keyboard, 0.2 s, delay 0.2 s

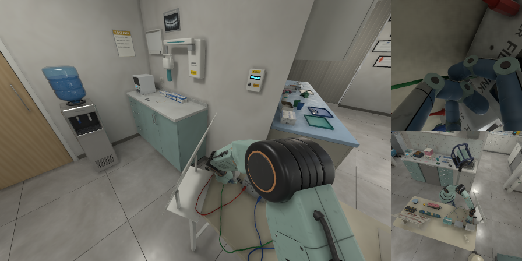R 183 634 491, 38 87 31, 76 -49 43, 14, tips 0 27 99, 5 -5 125, -10 -2 127. Base. Camera 1521, 0 52 85, 100 0 0

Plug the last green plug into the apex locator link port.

> d3 w3 x13 thumb 0 0 2 index 0 1 1
